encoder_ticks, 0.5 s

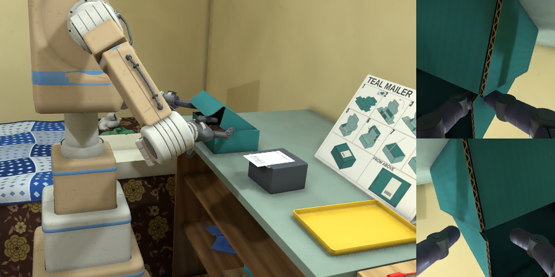R joints 33 40 -102 112 58 -16 -46, 414 -101 910, 85 52 -8, -49 84 23, 50, tips 0 -34 146, 0 33 146. L joints 32 39 -100 111 58 -17 -46, 421 101 909, 86 -50 -8, 47 85 -23, 0, tips 0 6 144, 0 -8 147. Torso joints 504. Base. Camera -77 -1314 1336, 33 88 -34, 94 -33 5
2428,2500,886,3326,2711,1864,1525,50,0,-34,146,0,33,146,2417,2488,911,3314,2705,1856,1522,0,0,6,144,0,-8,147,504,0,0,2048

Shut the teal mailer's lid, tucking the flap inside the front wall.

2492,2721,848,3541,2603,1869,1473,50,0,-34,146,0,33,146,2418,2488,911,3311,2702,1857,1526,0,0,-5,139,0,18,131,504,0,0,2048
